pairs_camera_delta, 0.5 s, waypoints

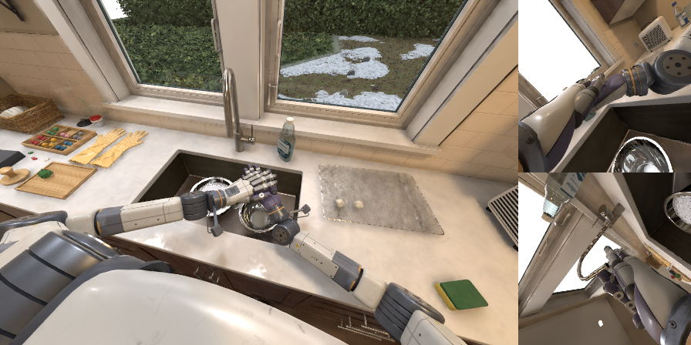R 13 -16 582, -23 -90 -38, -42 -26 87, 29, tips 56 104 74, 27 143 97, 4 153 102, -17 144 99, -40 123 85. L -6 98 632, 52 32 79, -71 68 19, 28, tips 55 -104 74, 26 -142 99, 4 -152 103, -19 -148 93, -40 -123 85. Base. Head 22 48. Camera 1548, 0 -67 -74

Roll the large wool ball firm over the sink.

R: position x=-1 y=-2 z=-1 rotation rx=-0.1 ry=-0.2 rz=+0.1 grip=-1 thumb thumb_x=+0 thumb_y=+0 thumb_z=+0 index index_x=+0 index_y=+0 index_z=+0 middle middle_x=+0 middle_y=+0 middle_z=+0 ring ring_x=-1 ring_y=+2 ring_z=-3 little little_x=+0 little_y=+0 little_z=+0 | L: position x=-37 y=-10 z=+13 rotation rx=-0.4 ry=-0.2 rz=+0.3 grip=+1 thumb thumb_x=+0 thumb_y=+0 thumb_z=+0 index index_x=+1 index_y=-3 index_z=-4 middle middle_x=+0 middle_y=-2 middle_z=-1 ring ring_x=+2 ring_y=+5 ring_z=+4 little little_x=+0 little_y=+0 little_z=+0 | base forward=+0 left=+0 turn_left=+0.0
